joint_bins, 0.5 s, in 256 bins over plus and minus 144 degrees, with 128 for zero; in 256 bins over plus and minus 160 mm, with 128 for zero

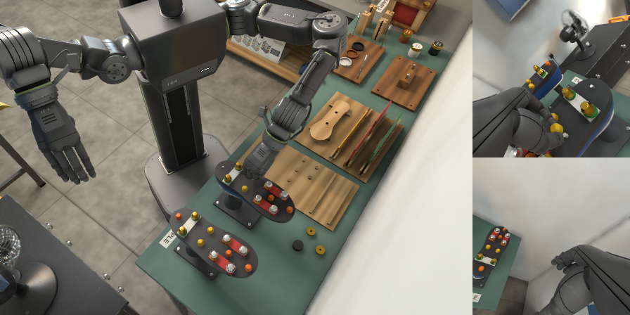R joints 6 122 24 101 -65 75 -158, 434 -368 476, 0 0 -100, 100 0 0, 81, tips 13 -10 103, 18 89 104, 3 90 105, -11 90 102, -24 88 86. L joints 104 29 -104 94 113 -46 -19, 512 -12 214, 0 0 -100, -21 98 0, 3, tips 12 -29 105, 13 -52 105, 6 -37 56, -8 -35 50, -18 -34 45. Torso joints 664. Base. Camera 891 -315 1015, -47 30 -83, 52 85 2

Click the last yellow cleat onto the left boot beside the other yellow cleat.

128 128 128 128 128 128 128 255 128 128 128 128 128 128 128 128 128 128 128 128 128 128 128 127 128 128 128 127 129 128 0 128 128 128 128 128 128 128 128 128 128 128 128 128 128 128 128 128 128 128
